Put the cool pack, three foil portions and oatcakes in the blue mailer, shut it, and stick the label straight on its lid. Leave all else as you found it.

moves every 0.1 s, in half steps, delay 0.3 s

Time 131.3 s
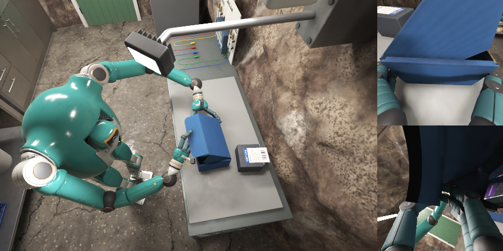C559 R501709366545469584545589509000t500491645i512507645m488505646e404740294 L515740392517547413402500481126t500588637i512408635m488412638e439706476

R522506507i500487494m500483491
R518506506498500498500 Lt500492504i500508505m500508504
R513506505
R511504504 Lt500490505i500510506m500510505
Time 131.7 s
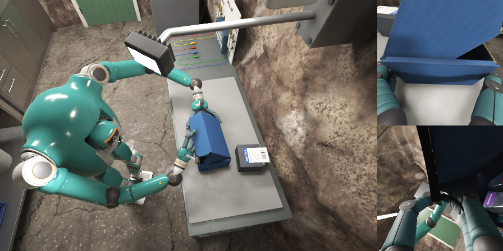C559 R505709367543467584547588510000t500492644i512505645m488507646e408738298 L515740392517547413402500481126t500589637i512409635m488413638e439706476

Ri500489494m500480490
Lt500490505i500512506m500511505
R505506503
Lt500489506i500513507m500512506
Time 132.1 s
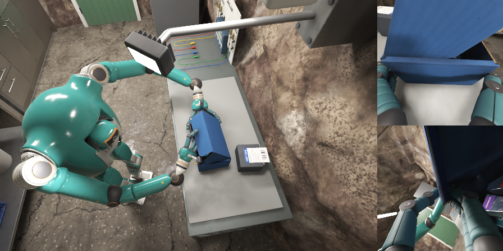C559 R507710367543467584548587510000t500492644i512505645m488507647e410737299 L515740392517547413402500481126t500587637i512409635m488413639e439706476

Lt500488506m500513506
hold
R505506503498502502500t500514493i500493497m500486494 Lt500486507i500513507m500514506
R505508505501506504500t500503499i500498500m500497499
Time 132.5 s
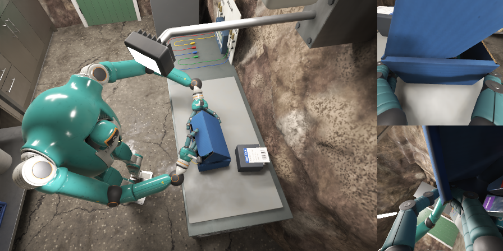C559 R507710367543467584548587510000t500492644i512505645m488507647e410737300 L515740392517547413402500481126t500587637i512411636m488414639e439706476

R503510505503510505500t500499500i500501500m500501500 Lt500484508i500515508m500515507
R501508506506512507500t500498500i500503500m500502500
R501506506506516509500t500498500i500504500m500504500 Lt500483508i500516508m500516507
R499502506505516511500t500496499i500507500m500507499
R497502505504516516500t500486500i500516501m500515500 Lt500481508i500517508m500518507
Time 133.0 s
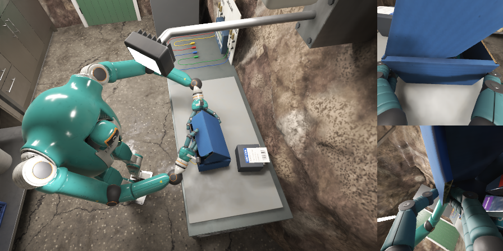C559 R507711367548466581547588509001t500489645i512505645m488509647e408738301 L515740392517547413402500481126t500586638i512411636m488414639e439706476

R498504502501514520500t500476499i500522501m500520500
R498504502498510525500t500475499i500519501
R497504503496504530500t500481498i500513500
R495502503495500530500t500489499i500506500
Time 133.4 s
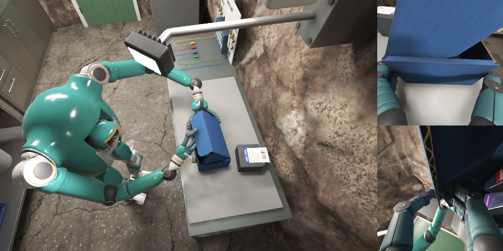C559 R507711368560468574540592507020t500479645i512515646m488518647e403742301 L515740392517547413402500481126t500586638i512412637m488415639e439706477

R494502499494498528500t500496499
R495504495496496528500t500502501e580352383
R498510490495496530500t500505501
R497512495493494534500t500508501
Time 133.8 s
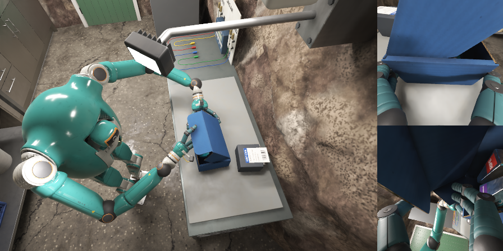C559 R506711369567484573521598503059t500455644i512531646m488531647e408734283 L515740392517547413402500481126t500586638i512412637m488415639e438706477

R499508494492492537500t500510501
R497506495492492539500t500511501
R497504495494492538500t500510500
R497506495495490540500t500510500
